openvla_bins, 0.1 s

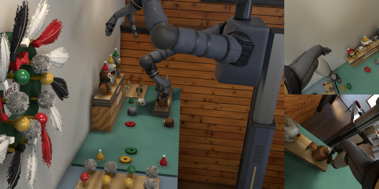R 111 19 1827, -8 95 31, 99 11 -9, 2, tips 16 35 124, 17 59 125, 6 45 62, -10 43 55, -22 42 50. L -86 -265 1453, -5 93 37, 98 12 -16, 96, tips 15 12 123, 21 -106 124, 4 -106 125, -13 -107 122, -28 -104 102. Base. Camera 775, 5 -93 -37

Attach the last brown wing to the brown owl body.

128 128 128 128 128 128 2 128 124 129 128 132 129 128 128 128 128 128 128 128 128 128 128 128 128 128 128 128 255 128 128 128 128 128 128 128 128 128 128 128 128 128 128 128 128 128 128
